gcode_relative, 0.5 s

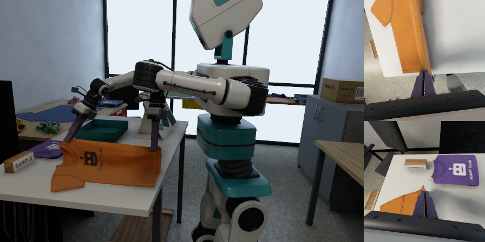R 678 -155 114, 51 7 -86, -27 -94 -23, 4. L 318 -49 106, 5 20 -98, -27 -94 -21, 3. Base. Camera 377 981 480, -16 -96 -24, -99 15 4

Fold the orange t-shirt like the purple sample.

T1 G91 G1 X-14.7 Y-48.7 Z-51.6 A-3.1 B0.7 C0.0 S0.0
T2 G91 G1 X-14.2 Y-49.1 Z-50.7 A-6.1 B1.9 C0.0 S0.0
